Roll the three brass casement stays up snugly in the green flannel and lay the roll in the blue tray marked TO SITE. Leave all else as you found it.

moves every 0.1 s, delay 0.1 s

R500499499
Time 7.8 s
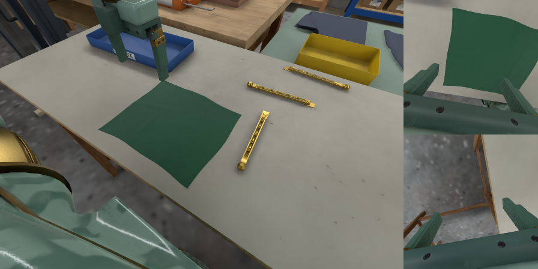C554 R647552250500600500417500556110e581525263 L468556335499600499583500445110e399515319 E534554

R500499498 L500499499
R501495491498503499500 L500499499
R503489478495508497500
R503481464491513495500
R501472451487517494500e510499495
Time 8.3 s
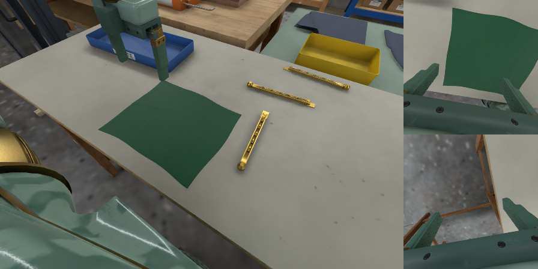C554 R648550246502600496420504560110e582524262 L468556335499600499583500445110e399515319 E534554

R496464440485522493500e513499493
R489456431482528491500e515499491
R477448424480534490500e516498490
R461442424479539489500e517498489
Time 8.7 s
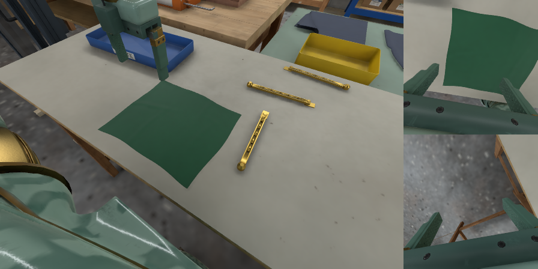C554 R646536222508596474444526579110e587523260 L468556335499600499583500445110e399515319 E534554

R444439428478544488500e519498487
R428439438479547487500e519499486
R414443451482552485500e521497483
R404448463487561476500e521486479
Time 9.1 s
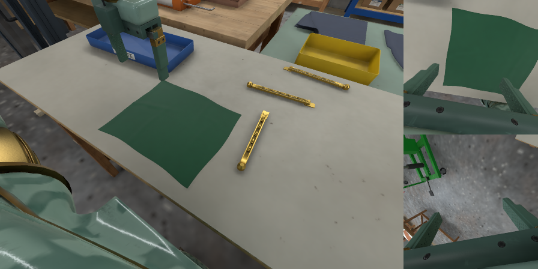C554 R624511193498583444504556583110e594522255 L468555335499600499583500445110e399515319 E534554

R402459475491570466500e521475473
R402473486494576460500e521470468
R408488500496577460500e519469465
R419502514498577463500e517471462
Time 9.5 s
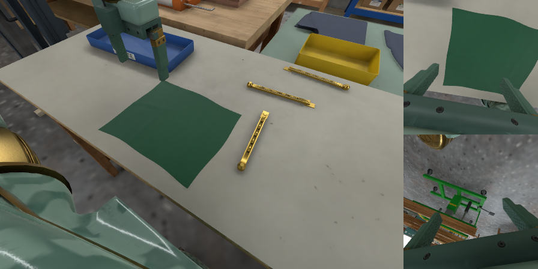C554 R584493182480581445588539526110e603513244 L468556335499600499583500445110e399515319 E534554

R432512524499576467500e516474459
R446519532501575470500e514478460
R462522536502571474500e511481461
R476523537503566478500e510485462
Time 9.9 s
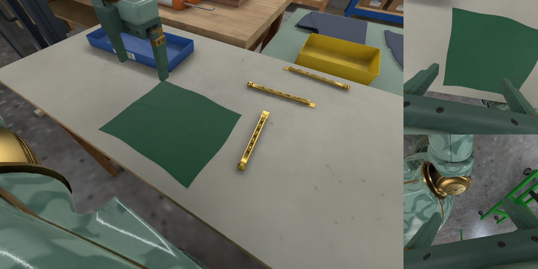C554 R554497191478593469568492427110e609501228 L468556335499600499583500445110e399515319 E534554

R488522536505561482500
R497520533506555484500
R504518527506546487500
R507515522505539490500e504496475
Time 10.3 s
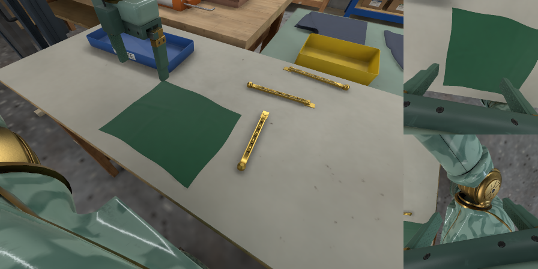C554 R548507206489599490483488402110e612496214 L468556335499600499583500445110e399515319 E534554

R508511518505532493500e503497478
R508508513504524495500e502498483
R505505507503515497500
R502503503502508498500
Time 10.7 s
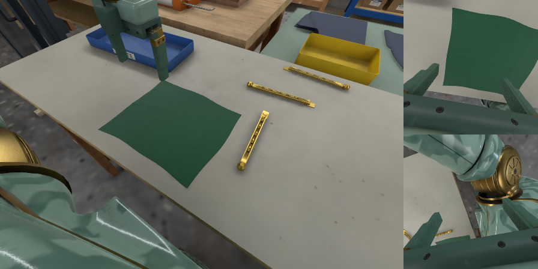C554 R551512214498600498439498421110e613494206 L468556335499600499583500445110e399515319 E534554

R501501501
hold
hold
hold
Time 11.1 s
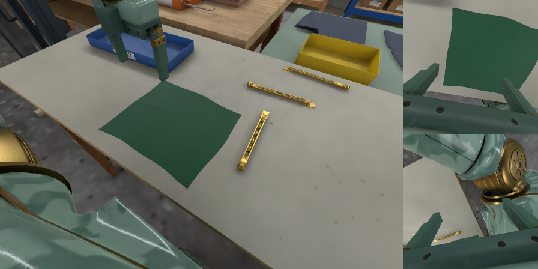C554 R552513215500600500434500425110e613494204 L468556335499600499583500445110e399515319 E534554

hold
B500500503
B501500512
B501501525
B502502539
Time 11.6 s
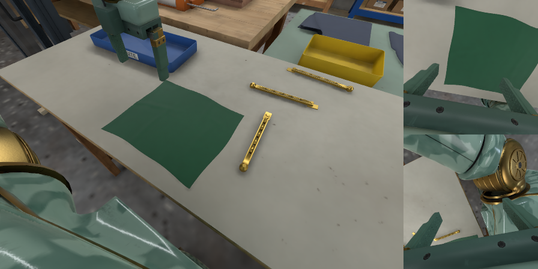C554 R552513215500600500434500425110e613494203 L468556335499600500583500445110e400515320 E534554

B503502551
B503502563
B503503570
B503503574
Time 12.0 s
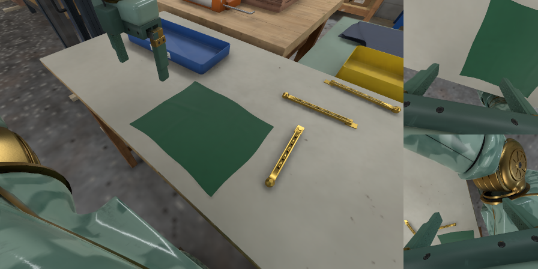C554 R552513215500600500434500425110e613494201 L468556335499600499583500445110e402515321 E534554

B504503576
B504503574
B503503569
B503503561
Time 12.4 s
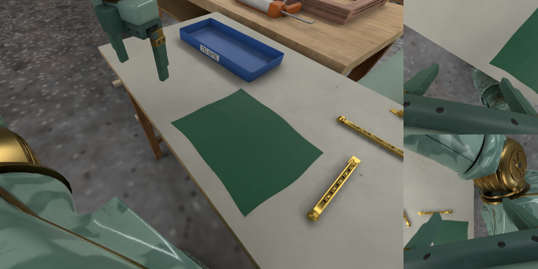C554 R552513215500600500434500425110e613494201 L468556335500600499583500445110e402515321 E534554

B503502552
B502502540
B501501524
B501501511
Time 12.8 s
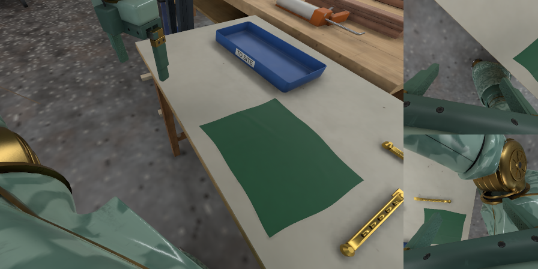C554 R552513215500600500434500425110e613494203 L468556335500600499583500445110e400515320 E534554

L500499499
hold
hold
hold
E492500
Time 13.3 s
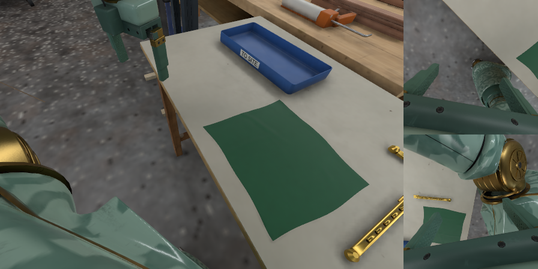C554 R552513215500600500434500425110e613494204 L468556335499600499583500445110e399515319 E534554

E468499
E435497
E404496
E386495
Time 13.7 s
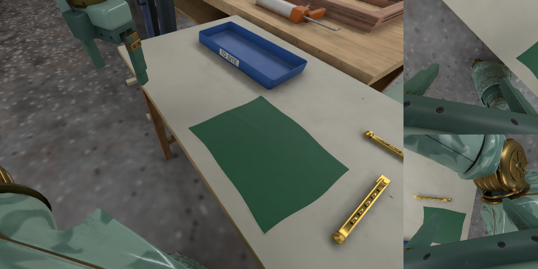C554 R554513223500600500446500416110e616494222 L452556329500600499591500458110e387515302 E525553

E386495
E404496
E438497
hold
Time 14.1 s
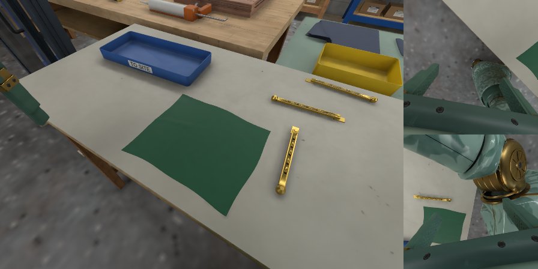C552 R552513247500600500489500401110e608495274 L414556297500600499600500503110e367516245 E499552

hold
hold
hold
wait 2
R504508516500502500495e518507489 L521501500500502500495e504496512
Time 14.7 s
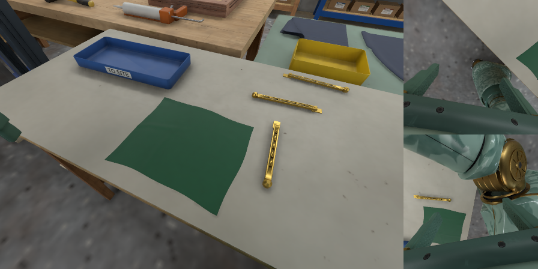C552 R551513251500600500496500400110e605495281 L409556291500600499600500510110e366516235 E495552

R508517533500503500488e532514479 L542502500501504499489
R512522542500503500500e531519482 L554502501501506499500
R512522544501504500494e524519486 L556502501501506499495
R510522544501504500500e520516486 L556503501501506499500
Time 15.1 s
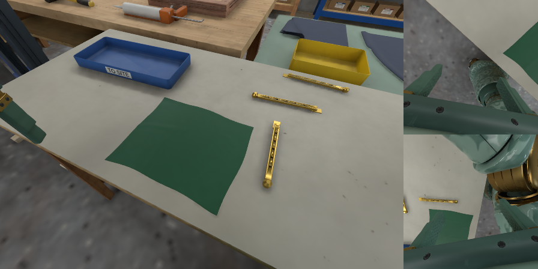C552 R553520262500600499492499400098e614500275 L424557291500600500600500504099e370511244 E495552

R511523545501504500494e517515488 L557503501501506498494
R512523545501504500500 L557503500501506498500
R511523545501504500494 L557503500501506498495
R511522545501504500500 L556503501502506498500
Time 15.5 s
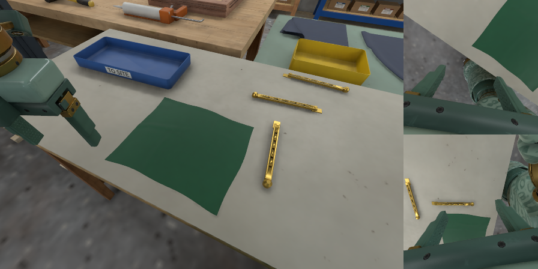C552 R558529281500600499487499401086e621507271 L447558292501600501600499496088e382501259 E495552

R511523546502505500494 L557502501502506498494
R511523545502504500500 L557502501501506498500
R511523545501504500493 L557503501501506498494
R511522546501504500500 L557503501501506498500
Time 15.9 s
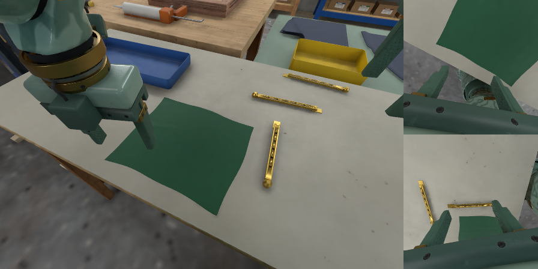C552 R562539300500600499481499402074e623513273 L471559293503600503599498487077e400495274 E495552

R511523546501504500494 L557502501502506498495e550500524
R511523546501504500500 L557502501502506498500e551501520
R511523545501505500494 L557503501502505498494e552502516
R510523545502505500500 L557503500501505498500
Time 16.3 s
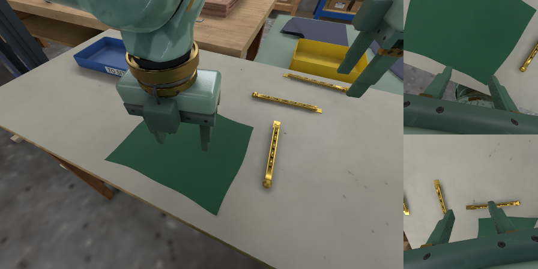C552 R567549319500600499475499403061e621517277 L495561294504600505598497478066e422494284 E495552

R510523545502504500495 L557503501501506499495
R510521543501503500500 L557502502502506499500
R509518537501503499500 L557502501502506498495
R505510521 L553502500502506498500
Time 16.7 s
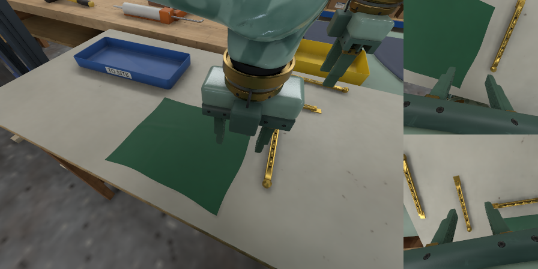C552 R571559338500600499469499405050e616520284 L519562294505600505595496471055e445496288 E495552

R501503507501501500500 L546502501502505498500
L529501500
L511500500
hold
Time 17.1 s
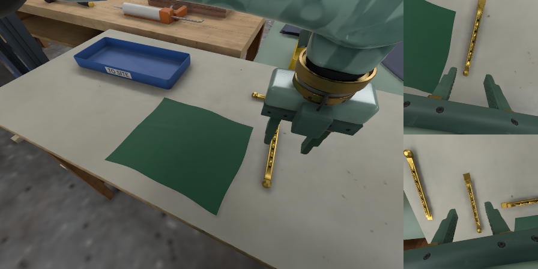C552 R573562344500600499467499405050e614521287 L537563295507600506593496464050e462500287 E495552

hold
hold
hold
hold
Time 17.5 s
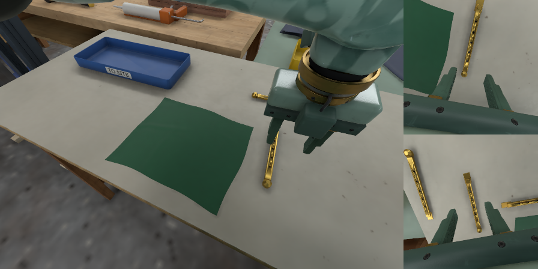C552 R573562344500600500467500405050e614521286 L538563295508599507593495464050e462500287 E495552

hold
hold
R491509502500501500495 L502509508500500500495
R483520504500501500487 L505519517500500500487
R478529506500501500500 L507527522
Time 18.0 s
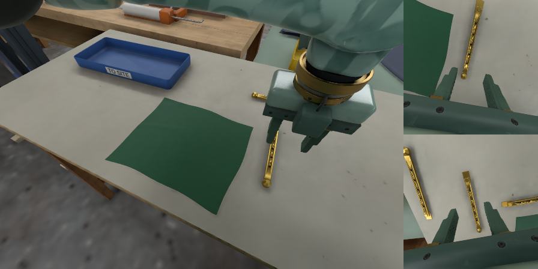C552 R570565344500600500467500406037e614522287 L538566297508599507593495464037e462501287 E495552

R479531506 L507529522
R484530504 L506528517
R490528502 L504527511
R495525501 L503525505
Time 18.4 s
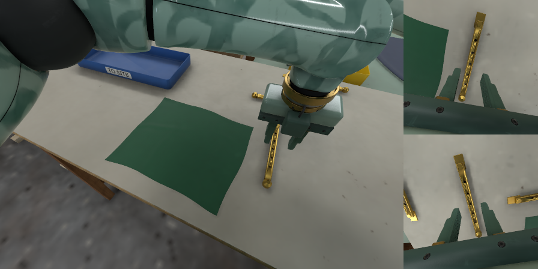C552 R563578346500600500466500406037e610529292 L541578305507600506593495464037e466511290 E495552

R499522500501500500493 L502522501500500499493
R500516499 L501516500
R500510499500500500486 L501510500501500500486
R500504499
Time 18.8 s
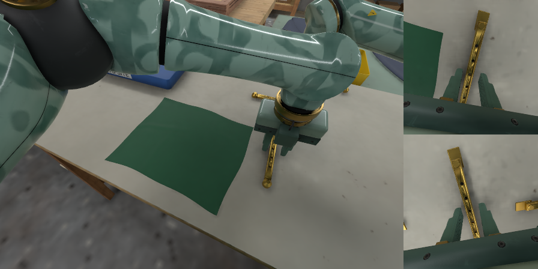C552 R562586347500600500466500406017e609534292 L542587307508599506593495464017e467517291 E495552

R499501499500500500484 L500501500500500500484
L500500501
R498499500
L500500501
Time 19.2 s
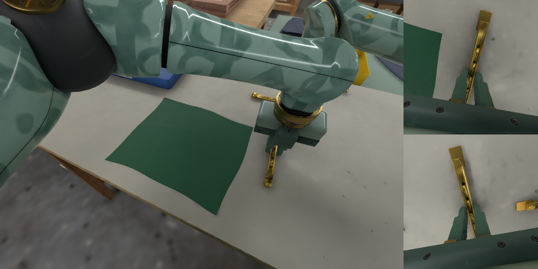C552 R562587347500600500466500406013e609535292 L542587307508599507593495464013e468518292 E495552

hold
hold
hold
L499483499
L496467500500501500500
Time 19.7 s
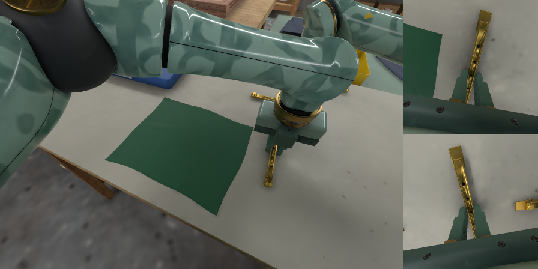C552 R562587347500600500466500406013e609535293 L542587307508599507593495464013e468518292 E495552

L481465502500508500500
L465473505501515500500
L453484508501520500500
R500497500 L449492508500523501500
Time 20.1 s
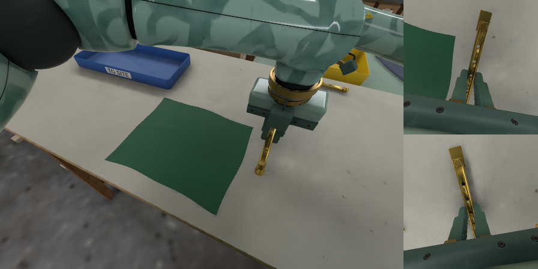C552 R562587347500600500466500406013e609535293 L534575308509599507589495454013e459511293 E495552

R500482499 L446496508500524501500
R498465497 L446497508501523501500
R489458490500501500500 L446497508501523501500
R480463480500502500500 L446497508501523501500
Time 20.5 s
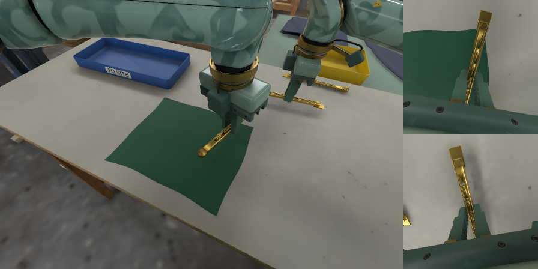C552 R561580346500600500466500406013e609531292 L512573312511599505569496427013e436514295 E495552

R470476471500502500500 L446497509501523501500
R464490465500502500500 L446497509501523501500
R461497462499502500500 L446498508500524501500
R460498462499502501500 L446498508500524501500
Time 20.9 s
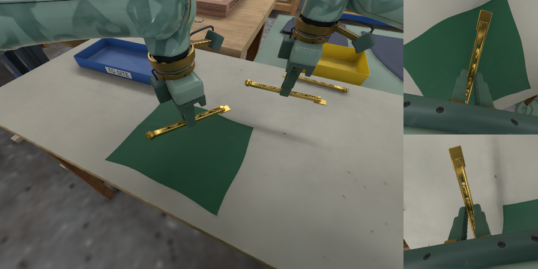C552 R550570336501600501463501407013e607527293 L490572316511599503541498409013e415519293 E495552

R459498461499502501500 L446497509501523501500
R459498461500502500500e480500513 L446497508501523501500
R460498461500503500500 L447497508501523501500
R461499462 L447497509501523501500
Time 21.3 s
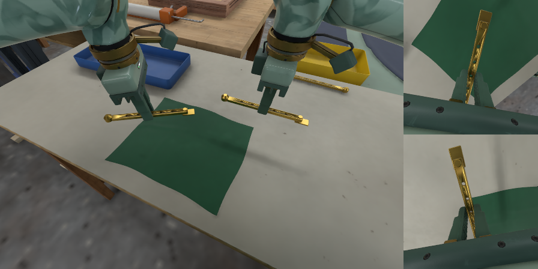C552 R533569320501600501460501408013e600527298 L467571319511599499507499400013e398525285 E495552

R464499465499502501500 L447497509501523501500
R470499470499502501500 L447497508501523501500
R482498482 L449498508501522501500
R494499493 L457498507501518501500
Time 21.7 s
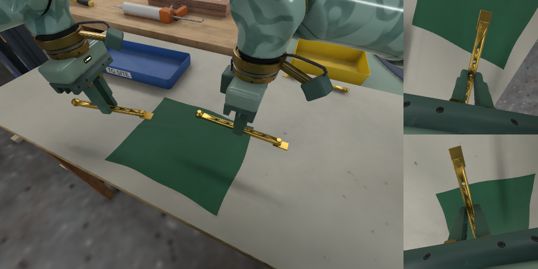C552 R518569306500600500457501410013e589528304 L445570323510599497473500404013e387529277 E495552

L475498504501511501500
L491499501
hold
L500499499
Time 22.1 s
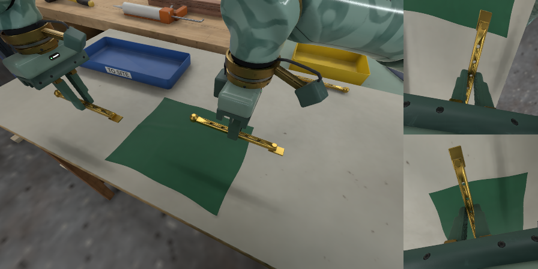C552 R517569304500600500457500410013e587529304 L433569325509600496457500410013e383531273 E495552

hold
hold
hold
L500498498
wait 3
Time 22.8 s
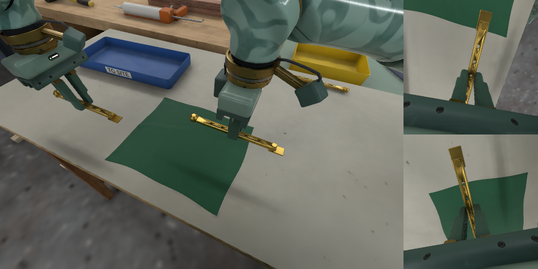C552 R517569304500600500457500410013e587529304 L432569324508600496457500410013e382531273 E495552

R484503507
R468508515
R457512520
R456513521501501500500 L500499500
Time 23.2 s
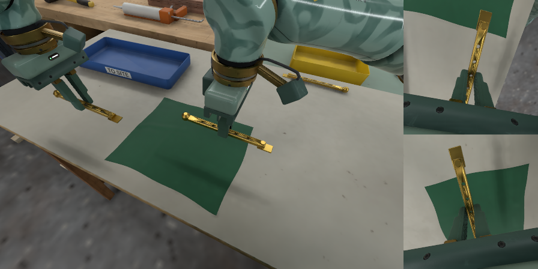C552 R510571307500600499457500410013e581529306 L432569324508600496457500410013e382531273 E495552

R460515519
R466518515
R479523509
R491525504
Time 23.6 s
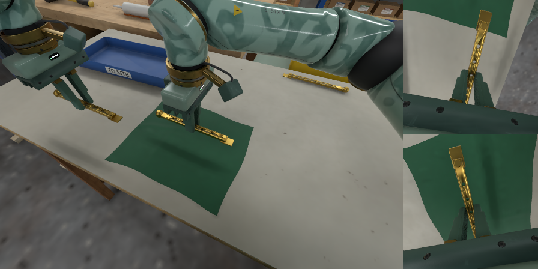C552 R494577315501600500456500410013e564532309 L433569325508600496457500410013e383531273 E495552

R498520501
R500511500
R500504499
R500501499500500500510
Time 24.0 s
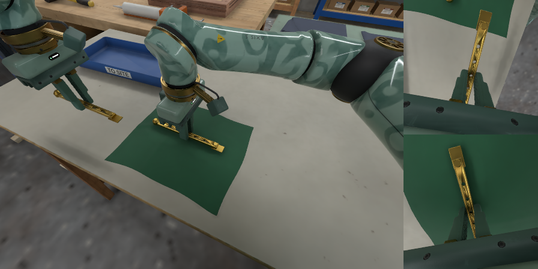C552 R491586317500600500456500410013e562537309 L433569325508600496457500410013e383531273 E495552

R500499499500500500506
hold
hold
hold
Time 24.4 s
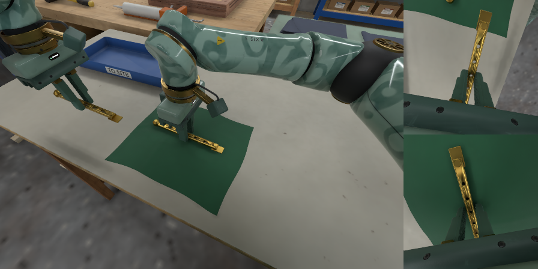C552 R491586317500600500456500410019e562538309 L433569325508600496457500410013e383531273 E495552

hold
R501482499 L516501495
R504466501 L532503490
R517464507500500500503 L542504487
R532473513500501500505 L545505486
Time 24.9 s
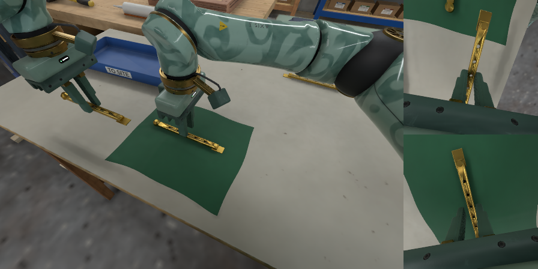C552 R492579317500600500456500410019e563533309 L439570323508600496457500410013e385531275 E495552

R543483519 L547506486
R548491521500500500503 L546505487
R549495522 L546505486e527501520
R549495522500500500503 L546505486e529502520
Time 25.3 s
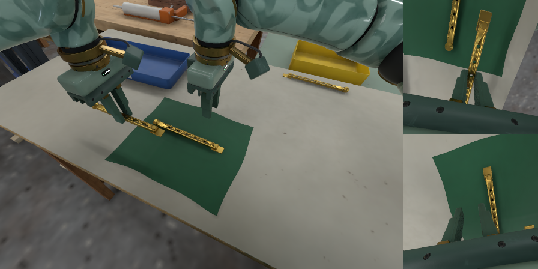C552 R508572324500600500455500410027e577528307 L458573318508600497457500410013e393530283 E495552

R549496521 L546505486
R549496521500501499503 L545506486
R549495522 L539510488500499500500
R550495522500501499503 L531514491
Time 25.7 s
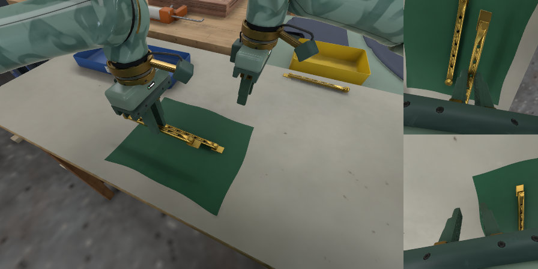C552 R529570333499600500455500411033e593526302 L478575312508600497457500410013e406530290 E495552

R549496522 L518519495
R548495522 L507522498
R548495521 L501518499500500499500
R549495521500500500505 L499510499
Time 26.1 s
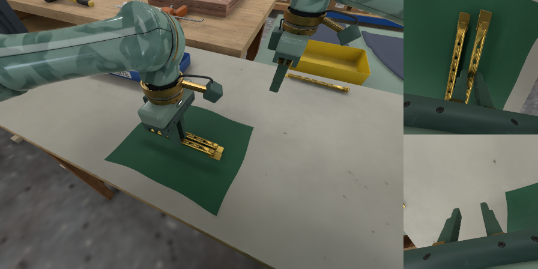C552 R550568343500600500455500411036e603524296 L487583310508600497458500409013e413535294 E495552

R550496522 L499504499
R549496522501501499503 L500501499500500500510
R548495522501501499500 L500500500500500500506
R549495522500500499503
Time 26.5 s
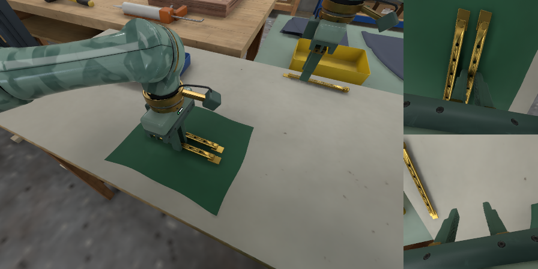C552 R571566353499600500454499411044e608523292 L487587309508600496458500409019e412537293 E495552

R549495522
R548496522501501499503 L500499499
R545496521
R539496518
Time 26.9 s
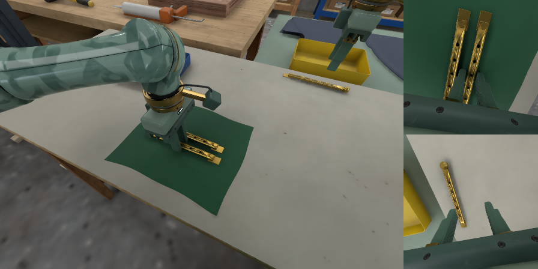C552 R592565362499600499454499411050e607521292 L487587310508600497458500409019e413537294 E495552

R523497511
R508498504
hold
R499499500
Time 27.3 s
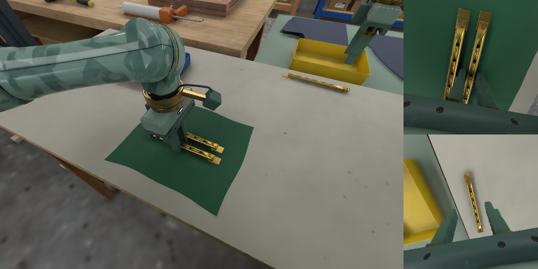C552 R603564367500600500454500411050e602520296 L487586309508600496458500409019e413537293 E495552

hold
hold
hold
R499500500
hold
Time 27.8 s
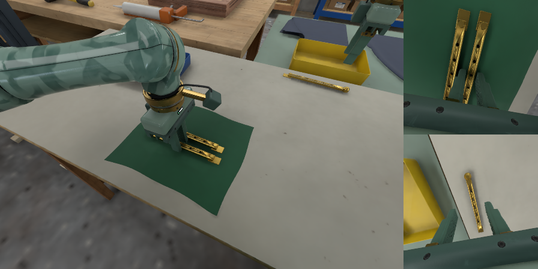C552 R603564367500600500453500411050e602520296 L487586310508600496458500409019e413537294 E495552

hold
hold
R488512504500500500492 L499483499
R477526509500501500486 L496468500
